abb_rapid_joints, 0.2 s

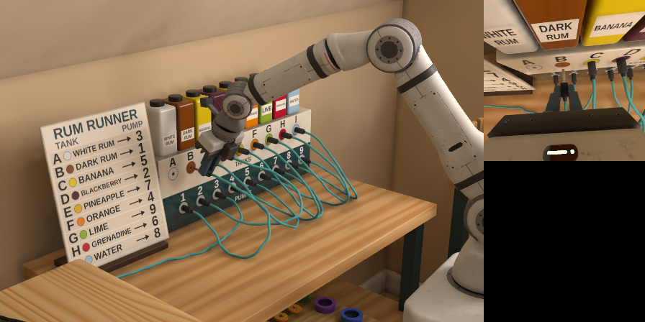R joints -14 30 90 -18 34 33, 724 123 165, 49 -6 -87, -11 -99 0, 15. Torso joints 389. Base. Camera -349 1429 799, 56 -76 -34, -80 -59 -1
MoveAbsJ [-13.7,29.5,89.9,-17.9,33.8,32.7], vmax, fine, tool0;
g_MoveTo 14.6;
Set_torso [388.6];
Set_base [0.0,0.0,0.0];

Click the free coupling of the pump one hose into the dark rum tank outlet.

MoveAbsJ [-13.3,30.1,89.0,-16.7,33.7,30.4], vmax, fine, tool0;
g_MoveTo 0.2;
Set_base [0.1,0.0,0.0];
